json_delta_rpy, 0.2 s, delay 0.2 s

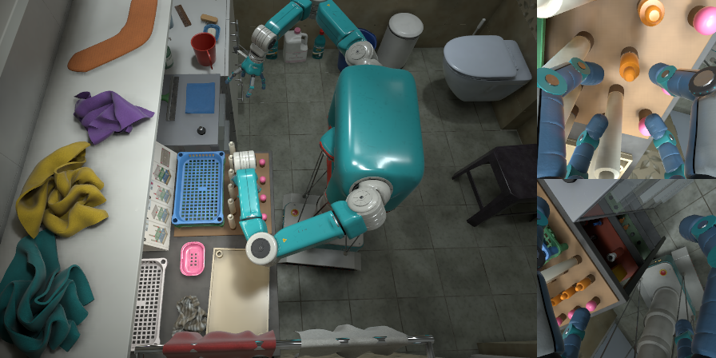R 456 -268 228, 32 21 -92, -90 -22 -37, 126, tips 0 -75 122, 58 0 123, 0 77 121, -58 0 123. L 409 128 116, 1 0 -100, -33 -94 -1, 51, tips 0 32 123, 32 0 123, 0 -32 123, -32 0 123. Base. Camera 297 636 1316, 3 -42 -91, -100 -9 1

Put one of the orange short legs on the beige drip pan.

{"left": {"position": {"x": -0.5, "y": -0.3, "z": -2.0}, "rotation": {"roll": 0.0, "pitch": 0.0, "yaw": -0.2}}}
